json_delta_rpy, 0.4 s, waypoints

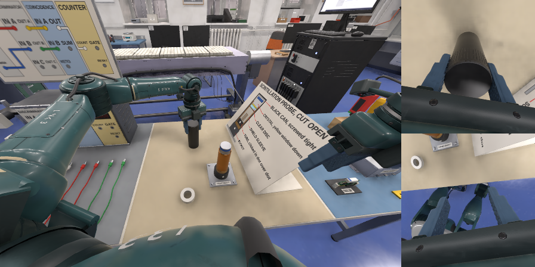R 342 -155 270, 5 28 -96, 44 -87 -23, 60. L 557 210 108, -1 0 -100, 72 -69 -1, 54. Base. Head 18 41. Camera 109 26 499, 72 23 -66, 31 -95 0

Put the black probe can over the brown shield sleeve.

{"left": {"position": {"x": -13.3, "y": -17.6, "z": 34.0}, "rotation": {"roll": 0.0, "pitch": 0.0, "yaw": 22.7}, "grip": 0.39}}
